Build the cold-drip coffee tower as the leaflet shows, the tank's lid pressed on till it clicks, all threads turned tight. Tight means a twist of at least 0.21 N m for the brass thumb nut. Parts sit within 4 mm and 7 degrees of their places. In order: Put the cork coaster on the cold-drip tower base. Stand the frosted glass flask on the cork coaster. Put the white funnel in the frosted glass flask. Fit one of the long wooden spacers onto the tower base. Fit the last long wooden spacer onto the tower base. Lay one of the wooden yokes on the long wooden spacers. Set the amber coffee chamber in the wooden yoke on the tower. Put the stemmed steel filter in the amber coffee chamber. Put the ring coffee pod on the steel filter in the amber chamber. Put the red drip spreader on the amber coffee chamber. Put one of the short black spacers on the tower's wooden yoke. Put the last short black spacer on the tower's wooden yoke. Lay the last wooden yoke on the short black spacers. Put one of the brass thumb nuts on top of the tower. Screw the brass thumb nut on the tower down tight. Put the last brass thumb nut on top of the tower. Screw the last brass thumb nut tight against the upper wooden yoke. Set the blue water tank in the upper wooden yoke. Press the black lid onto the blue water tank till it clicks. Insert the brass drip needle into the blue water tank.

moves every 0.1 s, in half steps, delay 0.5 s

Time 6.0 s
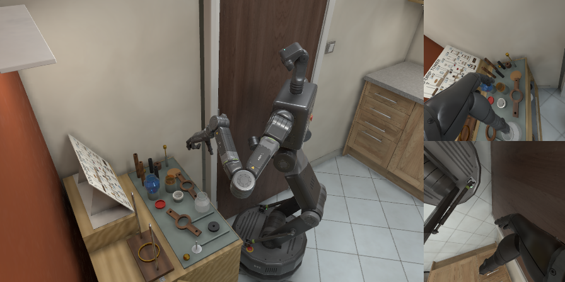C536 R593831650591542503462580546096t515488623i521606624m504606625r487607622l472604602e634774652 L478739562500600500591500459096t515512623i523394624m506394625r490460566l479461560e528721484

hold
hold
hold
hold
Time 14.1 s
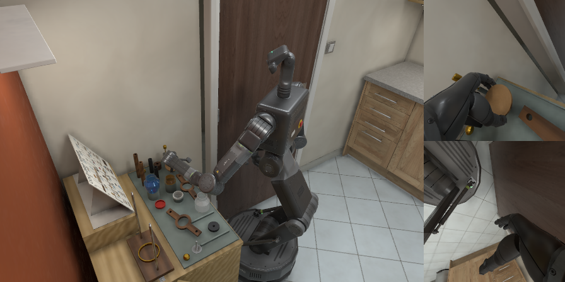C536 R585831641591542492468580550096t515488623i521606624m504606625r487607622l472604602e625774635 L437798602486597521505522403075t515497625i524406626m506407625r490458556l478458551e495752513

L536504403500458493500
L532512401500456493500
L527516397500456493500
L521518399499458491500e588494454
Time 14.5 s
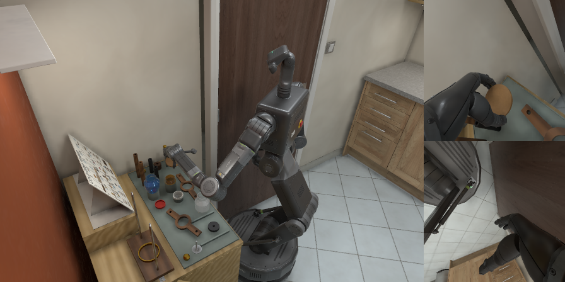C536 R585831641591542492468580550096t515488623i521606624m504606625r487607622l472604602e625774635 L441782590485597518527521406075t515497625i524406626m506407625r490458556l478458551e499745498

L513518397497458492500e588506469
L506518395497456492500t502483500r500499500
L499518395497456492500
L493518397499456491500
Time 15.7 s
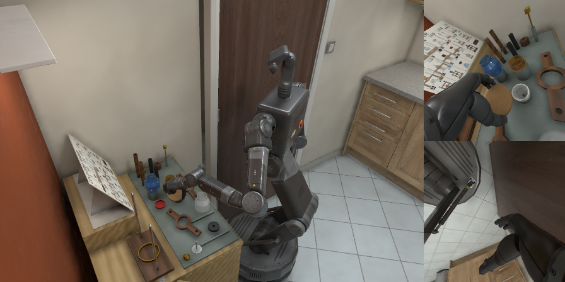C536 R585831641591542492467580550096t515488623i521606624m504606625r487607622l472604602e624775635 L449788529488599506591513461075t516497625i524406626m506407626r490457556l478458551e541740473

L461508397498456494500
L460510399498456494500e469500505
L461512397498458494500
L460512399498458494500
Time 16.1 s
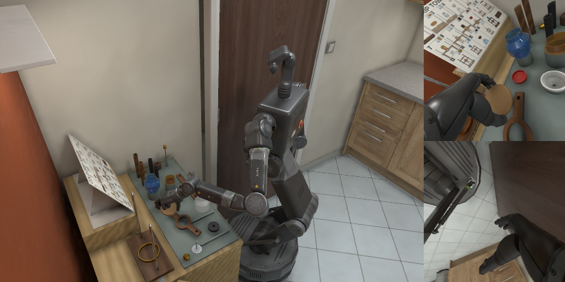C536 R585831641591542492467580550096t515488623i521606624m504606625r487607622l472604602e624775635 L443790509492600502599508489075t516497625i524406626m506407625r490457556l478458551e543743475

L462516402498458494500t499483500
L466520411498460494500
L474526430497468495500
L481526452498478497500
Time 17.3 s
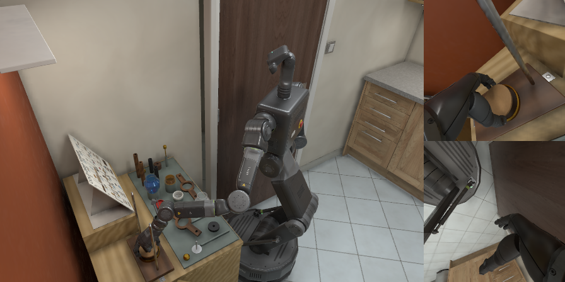C536 R585831641591542492467580550096t515488623i521606624m504606625r487607622l472604602e625774635 L426800461502600499584499554075t515497624i523406626m506407626r490457556l478458551e524744480

hold
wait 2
L498506504502500499500
L495514503503500500500
L495518503
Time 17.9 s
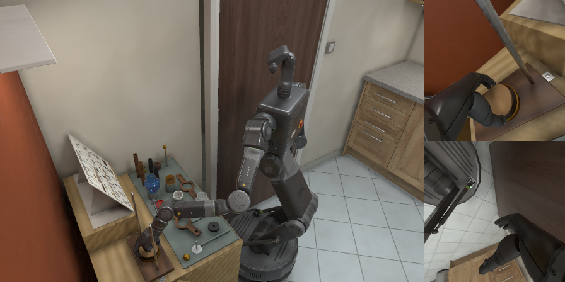C536 R585831641591542492467580550096t515488623i521606624m504606625r487607622l472604602e625774635 L426801461502600498585499553075t515497624i523406626m506407626r490457556l478458551e524744480

L498518504
L500510503
hold
Lt502482500i500507501
hold
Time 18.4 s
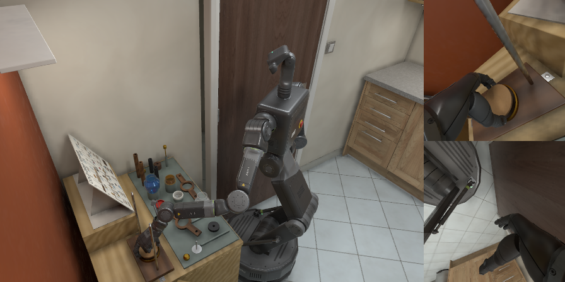C536 R585831641591542492467580550096t515488623i521606624m504606625r487607622l472604602e625774635 L425803462502600500584498554075t515497624i523406626m506407626r490457556l478458551e523745481

hold
L504504502
Lt500487500i500505500m500506499
L504502502t500496500i500502500m500502500
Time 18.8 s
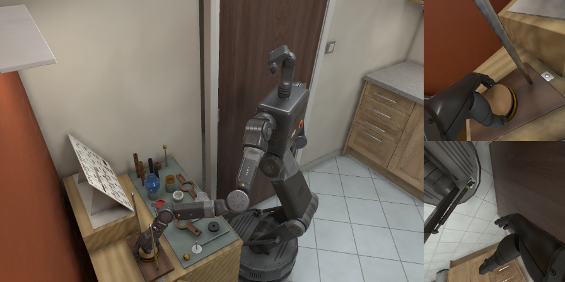C536 R585831641590542492467580550096t515488623i521606624m504606625r487607622l472604602e625774635 L425804462501600499585499553075t515497624i523407626m506407625r490457556l478458551e523745481

Lt500501500i500499500m499500500
Lt500501500m500499500
L501498502t500502500i500498500m500498500
L501490502t500502500i500497500m500497500
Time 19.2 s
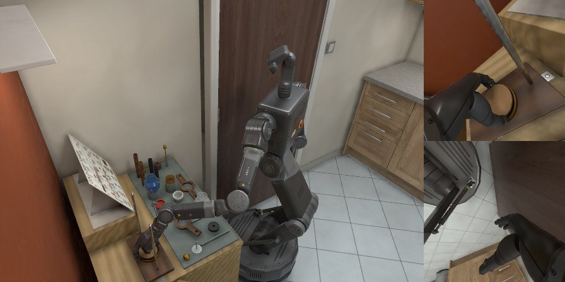C536 R585831641591542492467580550096t515488623i521606624m504606625r487607622l472604602e624774635 L425804462501600499585500553075t516497624i524406626m506407625r490457556l478458551e523745481

L501478502t500507500i500495500m500494501r500501501l500501501
L500464503r500501504l500502504
L501458504500502500500t499495500i500502499m500504500r500502510l501502508
L508464511500506500500t499494500i500509500
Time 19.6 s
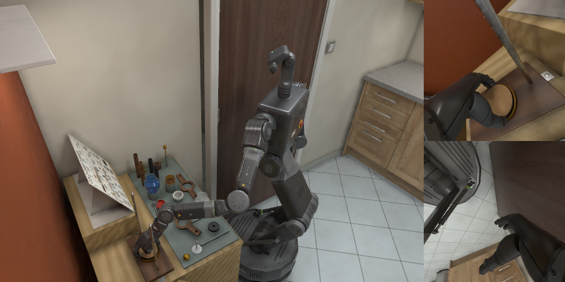C536 R585831641591542492467580550096t515488623i521606624m504606625r487607622l472604602e624774635 L425804462501600499585499553079t516499624i524405626m506406625r490457556l478458551e523745481

L516474523500512500500i500510500
L532482541502520499500t500496500i500504500m500505500e539494482
L545482559500528500500t500497500i500499500m500502500e555494481
L559480576500534500500t500491500i499501500m500504500r500500498l500500499
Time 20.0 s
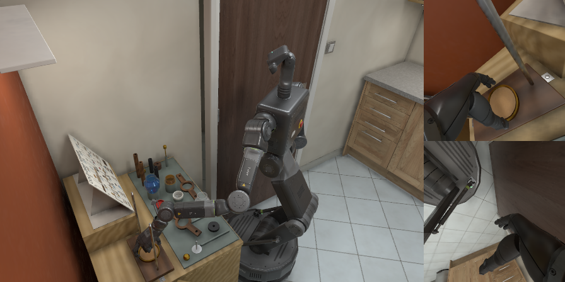C536 R585831641591542492467580550096t515488623i521606624m504606625r487607622l472604602e625774635 L426800462502600500585499553091t516506624i524400626m506400625r490459559l478460554e524744480

L568478584500538500500t500498500i499500500m500501500r500500499l500501500
L571478589502540499500t500493500i500505500m500504500r500500499l500500499
L571478589502542499500t500503500i500501500m501500500r500500501l500500501
L572480591502542499500
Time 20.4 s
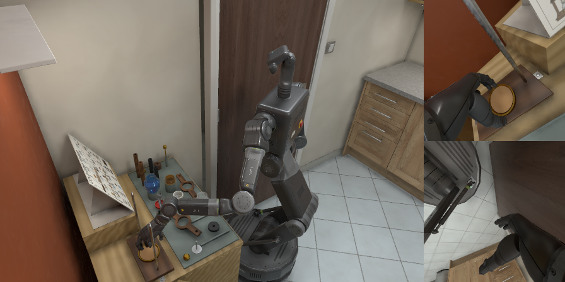C536 R585831641591542492467580550096t515488623i521606624m504606625r487607622l472604602e625774635 L430795467502600500589499545074t515498624i524410626m506408625r490460566l479461560e528743478

L569480590500542500500m500499500
L569480590500542500500
L569480590503542500500e547474486
L572482591502542499500e545478490
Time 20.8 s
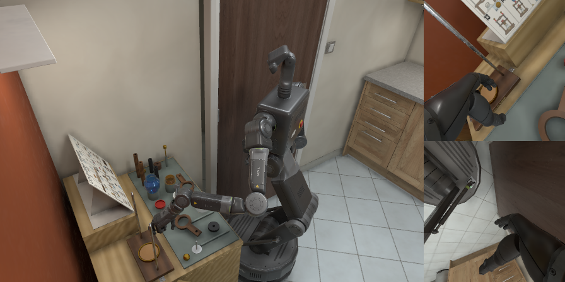C536 R585831641591542492467580550096t515488623i521606624m504606625r487607622l472604602e625774635 L443791483501600499598499521066t515492624i524411626m506411625r490460565l478461559e542742475

L572482591502542499500e543498506
L569480590502540499500e541510513
R498500501 L569480590502540499500e540520521
L568482584500540500500e532512514
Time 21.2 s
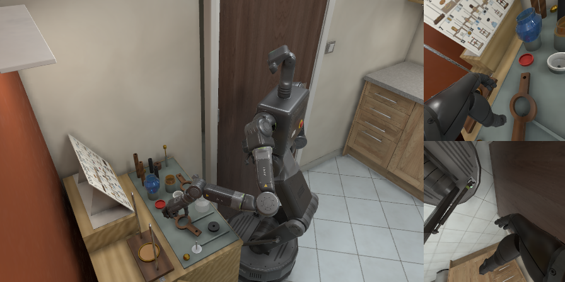C536 R585831641591542492467580550096t515488623i521606624m504606625r487607622l472604602e624774635 L457787500501600499600499492070t515496624i523411626m506411625r490460566l478461560e553740473

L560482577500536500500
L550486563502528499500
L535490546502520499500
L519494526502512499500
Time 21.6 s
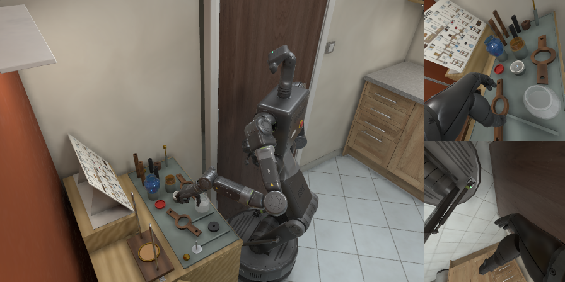C536 R585831641591542492467580550096t515488623i521606624m504606625r487607622l472604602e624774635 L471784517500600499594500466070t515496624i523411626m506411625r490460566l478461560e561739473

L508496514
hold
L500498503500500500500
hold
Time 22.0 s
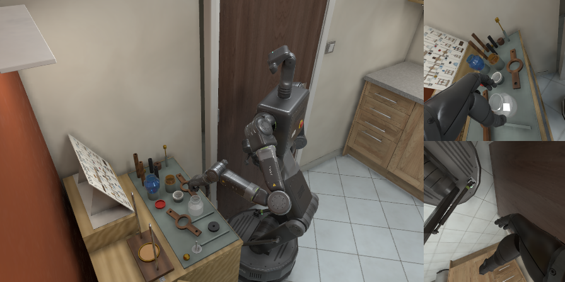C536 R585831641590542492467580550096t515488623i521606624m504606625r487607622l472604602e624775635 L482781531500600499584500446070t515496624i523411626m506411625r490460566l478461560e565740475

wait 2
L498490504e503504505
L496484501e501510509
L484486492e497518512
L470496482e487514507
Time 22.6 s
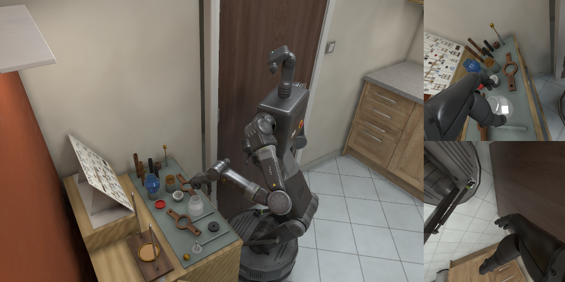C536 R585831641591542492467580550096t515488623i521606624m504606625r487607622l472604602e624775635 L484780533500600500582500443070t515496624i523411626m506411625r490460566l478461560e566739474

L460506475
L459512473500502500500
L472512481
L484506492
hold
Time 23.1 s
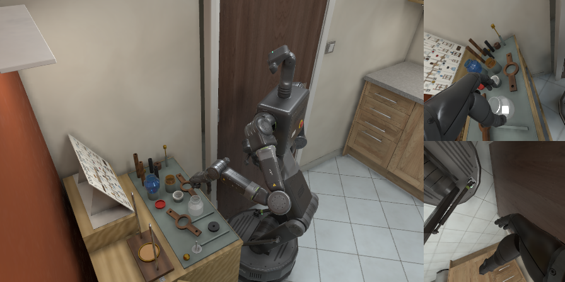C536 R585832641591542492467580550096t515488623i521606624m504606625r487607622l472604602e624775635 L482778532500600500582500443070t515496624i523411626m506411625r490460566l478461560e565741476

hold
hold
hold
L500508503t500496500i500503500m500505500
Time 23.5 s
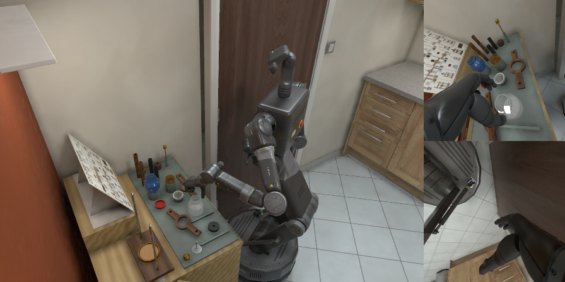C536 R585831641591542492467580550096t515488623i521606624m504606625r487607622l472604602e624774635 L475781527500600500581500442070t515496624i523411626m506411625r490460566l478461560e561741475

L501520502
L501536502500498500500t500496500i500504500
L501544502t500497500i500501500l501500499
L500540503t500491500i500503500m500504500r500500498l501500498
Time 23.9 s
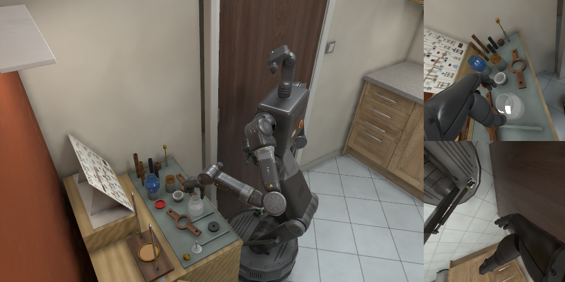C536 R585831641590542492467580550096t515488623i521606624m504606625r487607622l472604602e624774635 L475781527500600500581500442070t515496624i523411626m506411625r490460566l478461560e561741475

L500530503t500497500i500503500m500503500r501500500l501500500
L498518501t500493500i500509500m500507500r500500501
L500508503t500491500i500511500m500511500r500500501l500500501
Lt500489500i500512500m500512500
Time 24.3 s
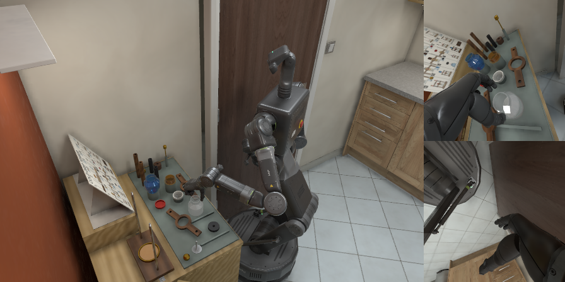C536 R585831641591542492467580550096t515488623i521606624m504606625r487607622l472604602e624774635 L475786527500600500582500442062t515492624i523414626m506415625r490460566l478461560e562742476

Lt500500499i500501500m501500500
Lt501491499i500503499m500502499r500500499l500500499
Lt502482496i499506498m500506497r500500497l500500497
Lt502477496i499510498m500509497l501500497
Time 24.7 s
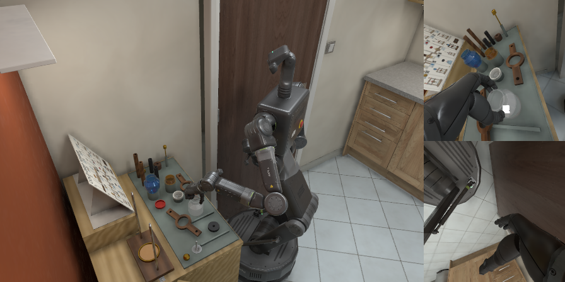C536 R585831641591542492467580550096t515488623i521606624m504606625r487607622l472604602e624774635 L475791527500600500582500443050t515485625i523421626m506421625r490460566l479461560e563744478

Lr500500497
Lt501478495i499513498m500511497r500500497l501499497
Lr500500497
Lr500500497l500500498
L498494501i498512498r500500497l500500498
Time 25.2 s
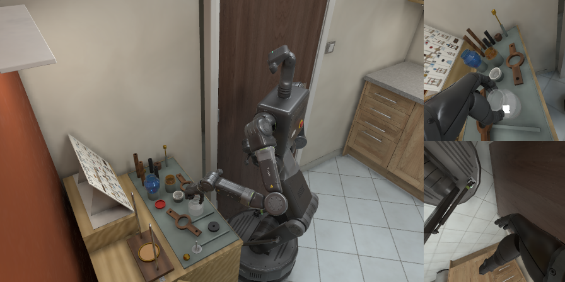C536 R585831641591542492467580550096t515488623i521606624m504606625r487607622l472604602e624774635 L475791527500600500582500443046t515484624i524423625m506423625r490460565l479461558e563744478

L498484501
L500472503
L498450504500498500500t502478496r500499498l500499498
L498434501499494498500
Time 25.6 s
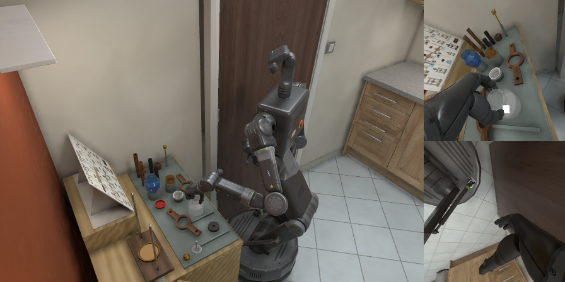C536 R585831641591542492467580550096t515488623i521606624m504606625r487607622l472604602e624774635 L475792527500600500582500443045t515483624i524424625m506423625r490460561l479460555e563744478

L492432489500490500500
L484444474500486500500r499499499l500499499
L470466448500480500500
L459486426499474498500
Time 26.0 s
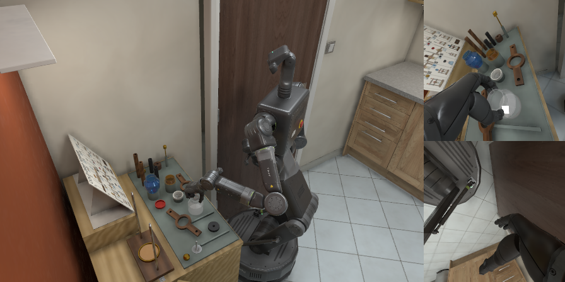C536 R585831641591542492467580550096t515488623i521606624m504606625r487607622l472604602e624774635 L475788527500600500582500443045t515483624i524423625m506423625r490460558l479460553e563744477

L452498409499468498500r500498499
L445500402500464500500
L436500403498464501500
L428500409498464501500
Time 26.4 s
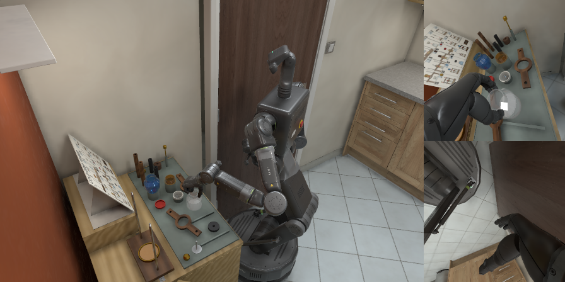C536 R585831641591542492467580550096t515488623i521606624m504606625r487607622l472604602e624774635 L473777523500600500586500449045t515483624i524423625m506424625r490459556l478459551e561741475

L421498414498464501500
L417498414498464501500
L417498414498464501500
L418498416498464501500
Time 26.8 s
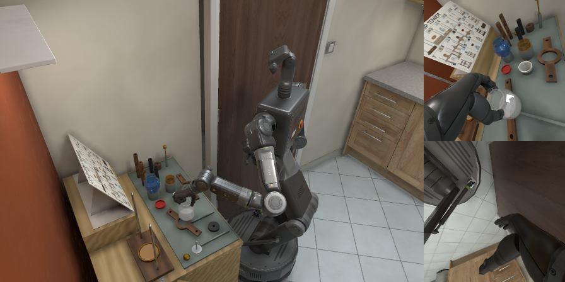C536 R585831641591542492467580550096t515488623i521606624m504606625r487607622l472604602e624774635 L464776505501600501595500469045t515483624i524424625m506424625r490457556l478458551e559741474

L419498418498464501500
L418498419497464500500
L425502426497466500500
L435506436498470501500
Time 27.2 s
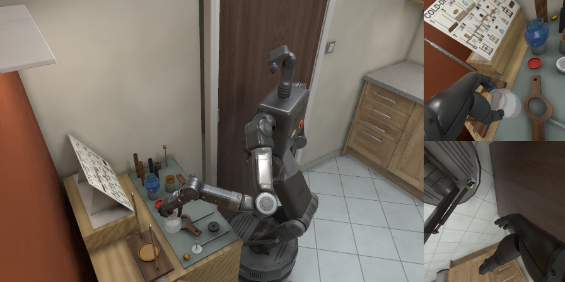C536 R585831641591542492467580550096t515488623i521606624m504606625r487607622l472604602e624774635 L449777487500600501600500492045t515483624i524423625m506424625r490457556l478458550e550741474

L457518457498480501500
L475524476498488501500
L490522493498494501500t503478495
L496510501
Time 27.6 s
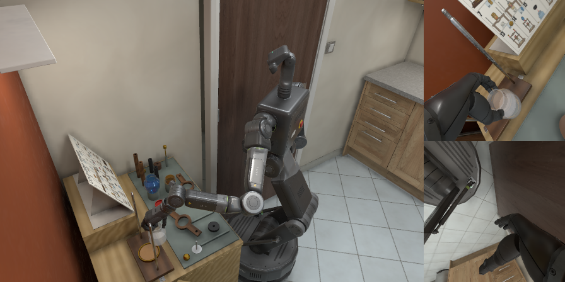C536 R585831641591542492467580550096t515488623i521606624m504606625r487607622l472604602e624774635 L433777470501600501599499516045t515483624i524423625m506424625r490457556l478458550e536740473

hold
hold
hold
L500502503
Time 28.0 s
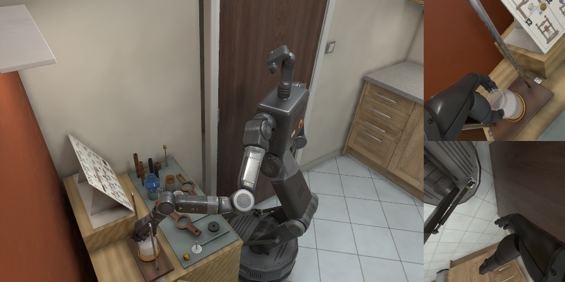C536 R585831641591542492467580550096t515488623i521606624m504606625r487607622l472604602e625774635 L425781462500600501596499529045t515483624i524423625m506424625r490457556l478458550e527738474

L500508503
L501514502
L501516502
L498516501
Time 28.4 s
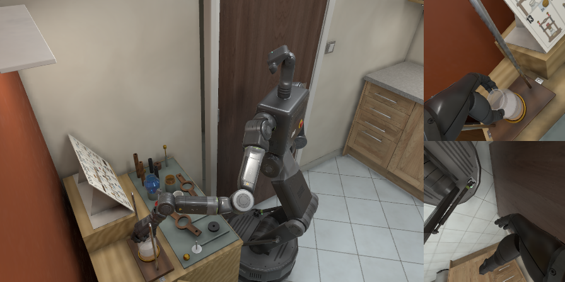C536 R585831641591542492467580550096t515488623i521606624m504606625r487607622l472604602e625774635 L425782462500600500596500529045t516483624i524423625m506424625r490457556l478458550e526738475

L498512501
hold
hold
Lt501483497i499509499m500508498
